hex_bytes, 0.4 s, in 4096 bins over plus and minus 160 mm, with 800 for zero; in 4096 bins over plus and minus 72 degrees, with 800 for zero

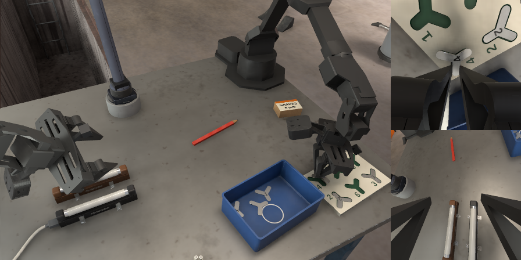R -175 430 394, 45 70 56, 53 29 -80, 66. L 287 563 451, -14 99 -4, -11 -6 -99, 9. Camera 598, 0 69 73, 100 0 0

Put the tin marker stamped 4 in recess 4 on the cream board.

8008008008008008000007EC80082C8017F180BED9
